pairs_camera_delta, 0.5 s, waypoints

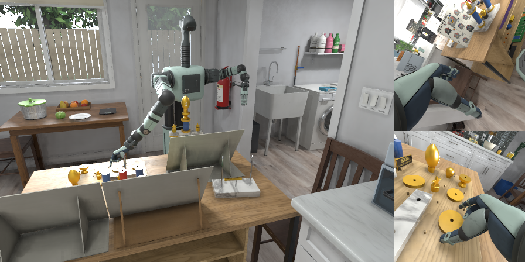R -456 198 1466, -3 99 -13, -100 -3 2, 48, tips 13 -2 105, 13 81 106, 5 36 62, -9 34 56. L 347 -216 1932, 0 94 34, 11 -34 93, 81, tips 13 10 103, 18 -89 104, 3 -90 105, -11 -90 102. Base. Camera 1507, 1 -94 -34

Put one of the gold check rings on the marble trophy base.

R: position x=-2 y=+13 z=+2 rotation rx=+0.4 ry=-0.6 rz=-0.3 grip=-11 thumb thumb_x=+0 thumb_y=+7 thumb_z=+0 index index_x=+0 index_y=-7 index_z=+0 middle middle_x=+0 middle_y=+0 middle_z=+0 ring ring_x=+0 ring_y=+0 ring_z=+0 | L: position x=+0 y=+0 z=+1 | base forward=+0 left=+0 turn_left=+0.0
